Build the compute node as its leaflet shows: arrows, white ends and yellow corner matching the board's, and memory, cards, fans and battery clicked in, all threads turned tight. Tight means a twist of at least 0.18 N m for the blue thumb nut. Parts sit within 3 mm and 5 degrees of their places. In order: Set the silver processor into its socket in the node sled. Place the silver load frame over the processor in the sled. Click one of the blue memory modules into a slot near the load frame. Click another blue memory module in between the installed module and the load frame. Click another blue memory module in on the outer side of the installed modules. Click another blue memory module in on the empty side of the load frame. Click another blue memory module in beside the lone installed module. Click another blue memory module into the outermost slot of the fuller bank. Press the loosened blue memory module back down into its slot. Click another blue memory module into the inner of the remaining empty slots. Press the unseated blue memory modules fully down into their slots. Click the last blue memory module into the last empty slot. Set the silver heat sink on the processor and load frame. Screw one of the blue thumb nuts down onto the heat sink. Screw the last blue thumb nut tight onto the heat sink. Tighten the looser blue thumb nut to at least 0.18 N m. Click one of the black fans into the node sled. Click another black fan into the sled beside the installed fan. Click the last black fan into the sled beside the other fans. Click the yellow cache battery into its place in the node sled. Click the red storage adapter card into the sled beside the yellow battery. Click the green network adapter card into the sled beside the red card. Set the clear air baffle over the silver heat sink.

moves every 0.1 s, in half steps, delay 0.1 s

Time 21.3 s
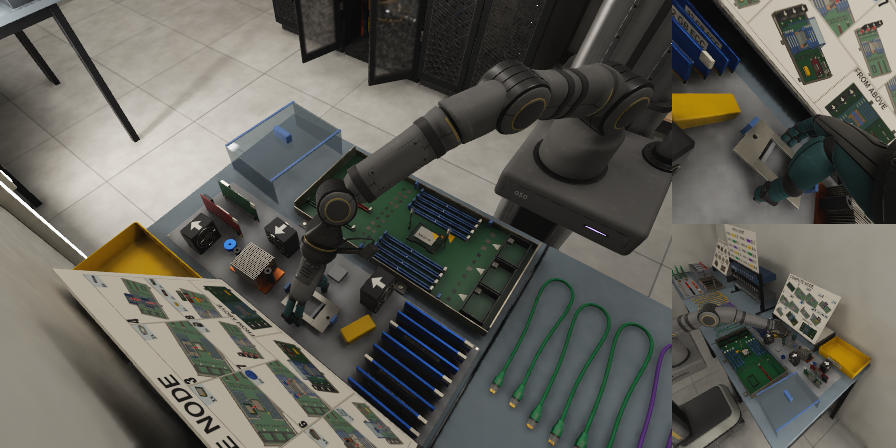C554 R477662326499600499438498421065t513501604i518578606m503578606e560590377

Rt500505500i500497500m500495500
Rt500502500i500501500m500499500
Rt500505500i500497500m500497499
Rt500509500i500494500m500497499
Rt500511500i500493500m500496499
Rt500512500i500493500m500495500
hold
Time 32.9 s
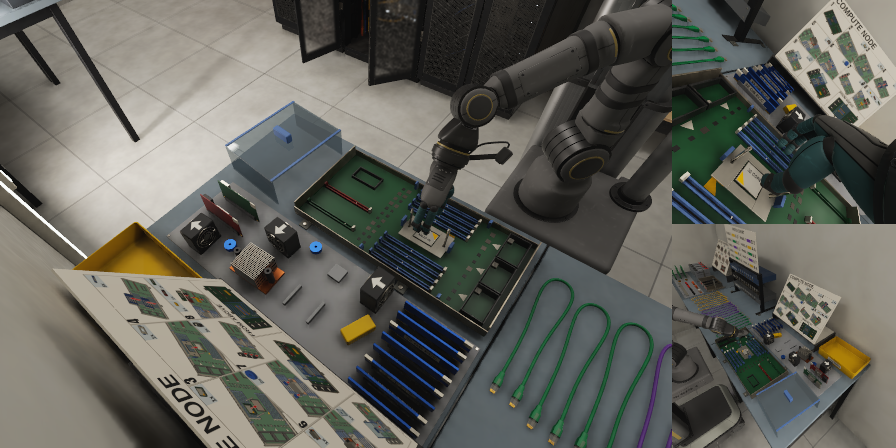C554 R536642358501600498437499422037t513514605i518564606m503563605e623579400

R496504376500500502500t500510500i500488500m500489500
R495518370t500510500i500493500m500495500
R495524370498502504500t500504500i500496500m500496500
R495526372t500504500
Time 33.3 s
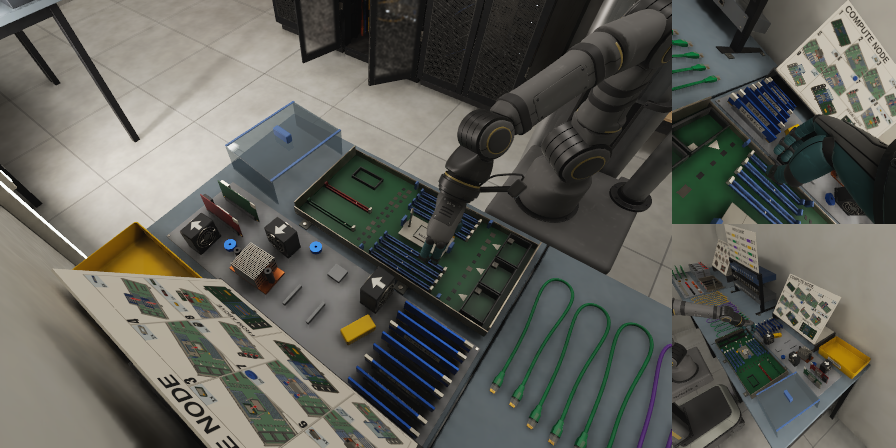C554 R535642337500600498437499422014t513525605i518552606m503552605e617578398

R496530380t500503499i500496499m500497500
R496536396498500502500t500502500i500499500m501500500
R496542430
R498542466i500501500m500501500
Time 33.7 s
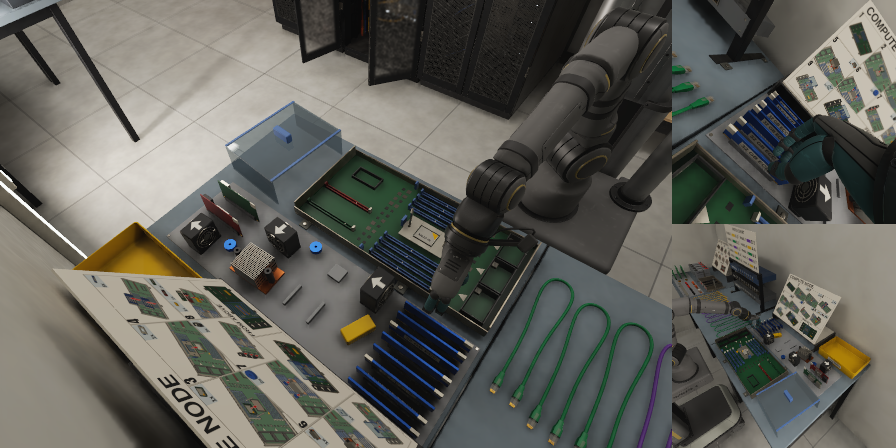C554 R534648317499600498436497423009t513528604i518550606m504550605e604580394

R499530490500500502500
R500516500
hold
hold
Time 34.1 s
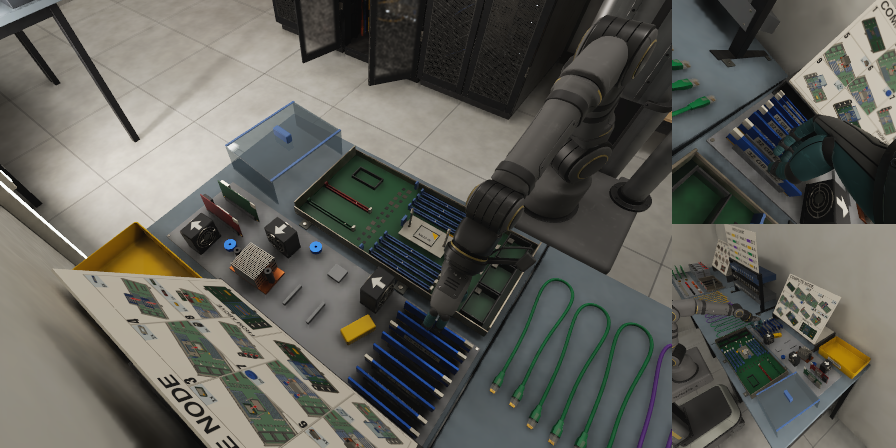C554 R534653314498600498436497423010t513528605i518550605m503551605e600581391

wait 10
R498508502
R498516502
R498520500
R498518498
